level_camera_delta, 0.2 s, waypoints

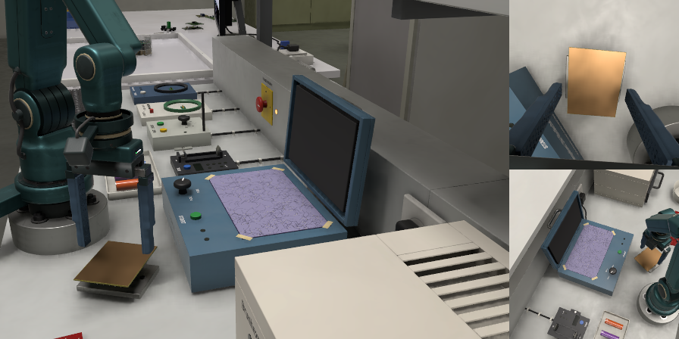R -185 367 636, -1 100 -3, -98 0 21, 80. Camera 1181, 0 39 92, 100 0 0

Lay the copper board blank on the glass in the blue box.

R500500500500500500501
